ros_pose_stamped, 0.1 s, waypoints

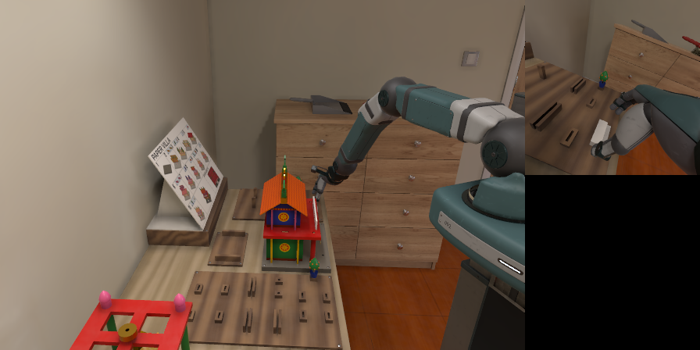R 67 -711 61, 33 -17 -93, -48 -88 -1, 73, tips 15 3 124, 21 90 126, 4 91 126. Base. Camera 687 433 745, -31 -86 -42, -94 34 -1
pose: {position: {x: 0.0666, y: -0.7109, z: 0.0611}, orientation: {x: 0.950, y: -0.245, z: 0.187, w: 0.044}}
gripper: {position: 0.0725}
thumb: {thumb_x: 0.0154, thumb_y: 0.0027, thumb_z: 0.1244}
index: {index_x: 0.0211, index_y: 0.0900, index_z: 0.1255}
middle: {middle_x: 0.0039, middle_y: 0.0905, middle_z: 0.1256}
base: {forward: 0.0000, left: 0.0000, turn_left: 0.000}

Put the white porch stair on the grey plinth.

pose: {position: {x: 0.0674, y: -0.7118, z: 0.0546}, orientation: {x: 0.950, y: -0.244, z: 0.189, w: 0.044}}
thumb: {thumb_x: 0.0155, thumb_y: 0.0029, thumb_z: 0.1244}
index: {index_x: 0.0211, index_y: 0.0901, index_z: 0.1255}
middle: {middle_x: 0.0039, middle_y: 0.0907, middle_z: 0.1256}
base: {forward: 0.0001, left: 0.0000, turn_left: 0.001}
